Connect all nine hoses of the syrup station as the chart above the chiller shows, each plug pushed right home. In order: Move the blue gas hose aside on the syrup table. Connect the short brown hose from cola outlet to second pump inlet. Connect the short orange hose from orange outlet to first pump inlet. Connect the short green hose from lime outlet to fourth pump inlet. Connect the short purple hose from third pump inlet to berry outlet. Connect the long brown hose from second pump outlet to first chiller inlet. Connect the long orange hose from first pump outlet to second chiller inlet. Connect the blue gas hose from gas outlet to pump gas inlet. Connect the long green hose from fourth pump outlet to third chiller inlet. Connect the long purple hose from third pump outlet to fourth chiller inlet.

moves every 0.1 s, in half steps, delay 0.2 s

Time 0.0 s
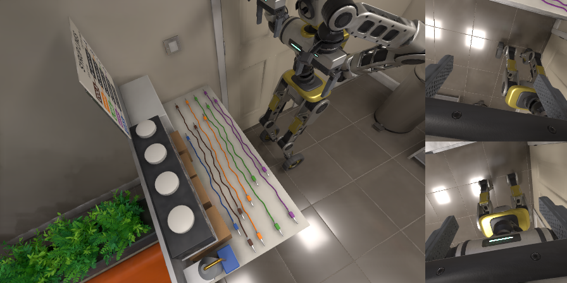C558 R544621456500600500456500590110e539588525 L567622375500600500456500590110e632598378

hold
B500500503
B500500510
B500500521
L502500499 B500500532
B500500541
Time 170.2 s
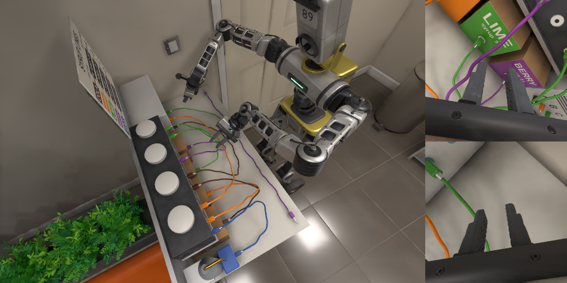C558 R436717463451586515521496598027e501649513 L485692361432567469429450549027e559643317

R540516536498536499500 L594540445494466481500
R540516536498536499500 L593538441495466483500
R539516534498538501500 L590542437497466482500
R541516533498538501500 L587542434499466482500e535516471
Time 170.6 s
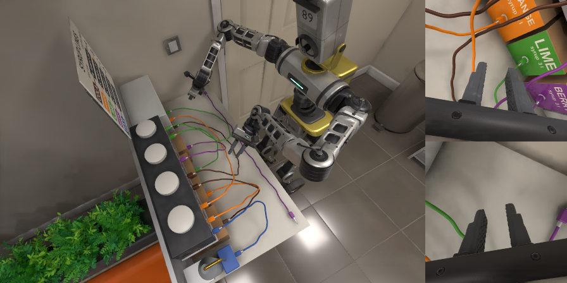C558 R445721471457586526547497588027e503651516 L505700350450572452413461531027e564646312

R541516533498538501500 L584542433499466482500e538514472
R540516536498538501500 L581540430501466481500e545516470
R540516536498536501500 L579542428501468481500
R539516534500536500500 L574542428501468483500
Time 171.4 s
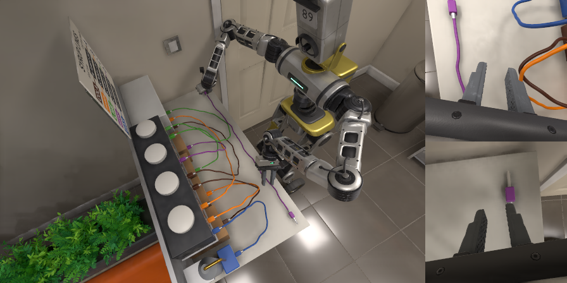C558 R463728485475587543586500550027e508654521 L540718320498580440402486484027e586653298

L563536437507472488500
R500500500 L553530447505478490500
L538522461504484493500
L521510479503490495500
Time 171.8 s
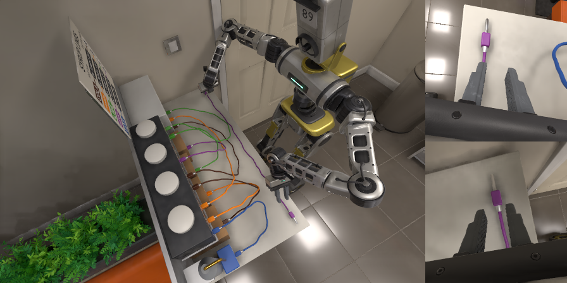C558 R465728487477586545590501544027e509654521 L554726305519582445407497463027e599656295

hold
hold
L498500501
R499504502 L500504500
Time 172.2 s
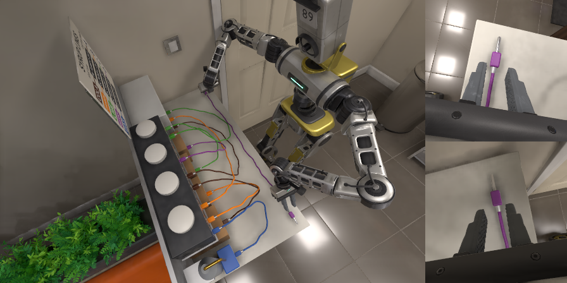C558 R465728487477586545590500544027e509654521 L558728301524582448410500457027e602656295

R495518510499502498500 L503516491
R491532519499504498500 L509530483500496500500
R490536524 L511538480
R491536519500502500500 L509536483
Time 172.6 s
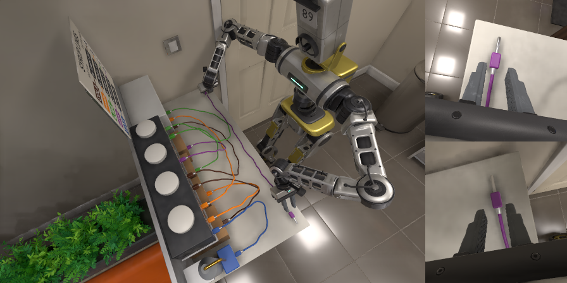C558 R464732489479587545590500543027e508655521 L559732299525582448410500456027e602658295

R494532514 L507532488
R495528510 L505528490
R497516505 L503516495
hold
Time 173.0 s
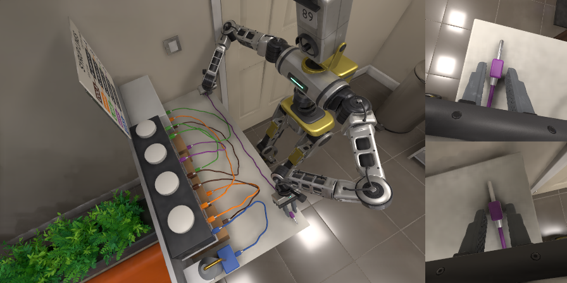C558 R462738493479587545591500542027e508656521 L560738296525582448410500456027e603660295

R500500500 L500500500
R500500500500500500473 L500500500500498500473
Le494492500
hold
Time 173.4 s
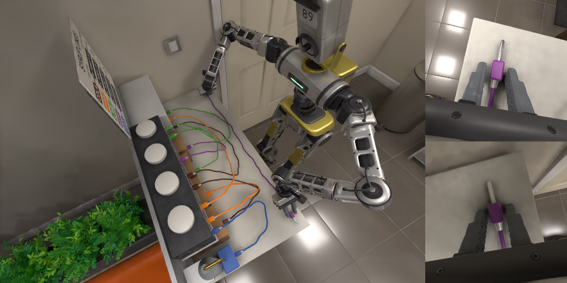C558 R462740493479587545591500542015e508656520 L561740296526582449411500455025e603661295

hold
hold
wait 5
R505474490 L495470512
R509446481 L488438522498502501500
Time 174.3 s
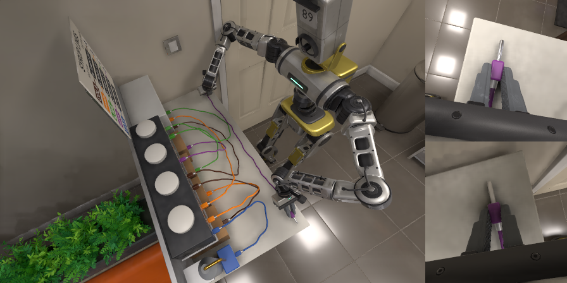C558 R462740493479587545591500542015e508656520 L561740296526582449411500455015e602660295

R508424472500496500500 L480418531498504501500
R503420470501490498500 L472414538500508500500
R489432470503480495500 L459414544501518502500
R475450472503470495500 L449418547499526502500e462464507
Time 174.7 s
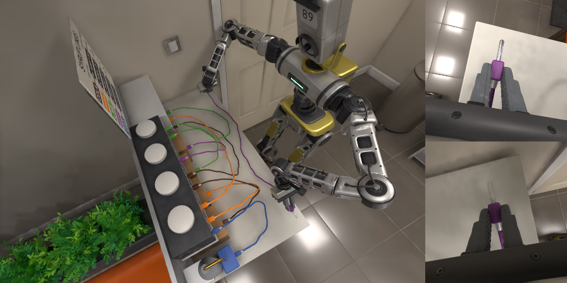C558 R463727488478587545590500544015e509655522 L558726301524582447410499457015e602656295

R466466477503466497500 L442424551499532502500e452460512
R466478483505464496500 L436430553499536504500e452458514
R464484484505464496500 L435434553499538504500e453446518
R464484484503464497500 L432434552499538504500e454446522
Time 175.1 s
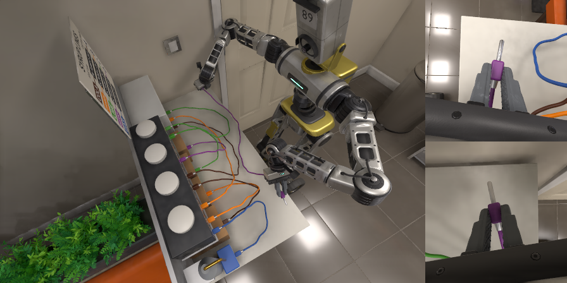C558 R457717482470586541575495566015e508653521 L544707313508582443402496480015e592647297

R466484483503466497500 L432440552500538506500e461456522
R466484483506466498500 L430444552500538506500
R466486483506464498500 L426448553502538506500
R464490484506464498500 L425454556502538506500
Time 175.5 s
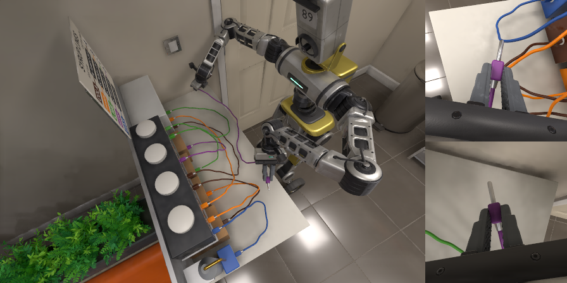C558 R450714479462586535555491583015e507651520 L530693325488581443401492509015e582637302

R464494484504466499500 L423460557502538508500
R466496483504466499500 L421464555502538508500e466480527
R466500483506464498500 L419470556504538507500e466484527
R466502483506464498500 L417472558504538507500e464490527
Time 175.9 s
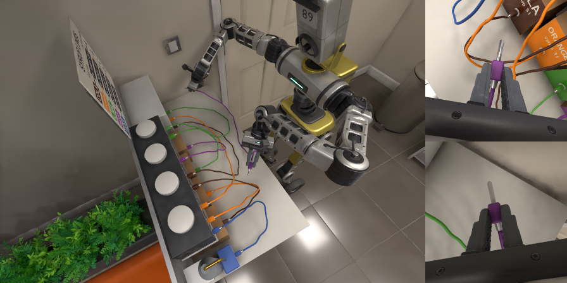C558 R442712475455585527531487594015e506651519 L513684337470581450408488536015e574632308

R466506483506466500500 L415476559504538507500e463506524
R466508485506466500500 L415480557504538507500
R464512486504464501500 L415482557504538507500
R464512484504464501500 L413482558506538507500
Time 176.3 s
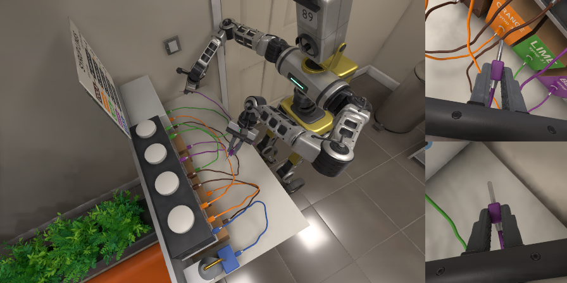C558 R435713472450584520509482598015e505651518 L497679348455581462420483558015e568631312

R466514483505466503500 L413484558506538505500
R465514481505466503500 L411490552506538505500
R466514483505464503500 L409504538506534505500
R463514482505466503500 L410520521506528505500e469526528
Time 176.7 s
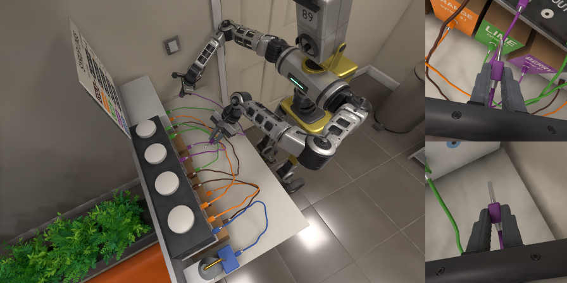C558 R426716468445583508480478595015e503652516 L475675362443580482443478579015e557635321

R456516480505470503500 L418530504505520503500e471528528
R451520475504476501500 L428534490502514501500e473530527
R453518475502486501500 L440532482
R461516480e473496458 L454526478
